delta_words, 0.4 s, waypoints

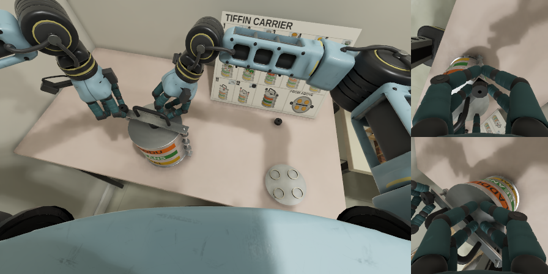R -111 400 290, -51 85 -12, 83 52 20, 3, tips 19 -10 131, 19 9 131, -19 8 131, -19 -10 132. L -244 380 274, 0 100 0, -30 0 95, 0, tips 19 9 128, 19 -4 126, -19 -18 131, -19 19 131. Base. Head 0 63. Camera 574, 0 89 45, 100 0 0

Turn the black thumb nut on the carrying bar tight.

R down 3 tipnear 1 tipright 1 open 9t500500500i500509503m500510503r500500499 L right 4 away 19 cw 61 open 13t500508503i500489504m500503499r500497499 B500500500 E500499
